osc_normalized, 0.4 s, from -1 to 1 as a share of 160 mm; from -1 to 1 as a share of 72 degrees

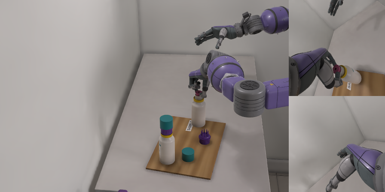R 572 -242 260, 49 80 -36, 85 -52 0, 96, tips 15 -12 123, 21 106 124, 4 106 125, -13 107 122. L 561 22 148, 13 10 -99, -65 76 0, 12, tips 18 -27 106, 18 -65 108, 6 -44 63, -10 -43 56. Base. Camera 283 1551 1063, 27 -82 -51, -96 -29 -4

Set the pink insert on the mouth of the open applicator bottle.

[0.000, 0.000, 0.000, 0.000, 0.000, 0.000, -1.00, 0.000, 0.000, 0.000, 0.000, 0.000, 0.000, 0.000, 0.000, 0.000, 0.000, 0.000, 0.000, 0.000, 0.000, -0.002, 0.000, 0.000, 0.000, 0.78, 0.000, 0.035, 0.014, -0.008, -0.039, 0.019, 0.000, 0.000, 0.000, 0.000, 0.000, 0.000, 0.000, 0.000, 0.000]
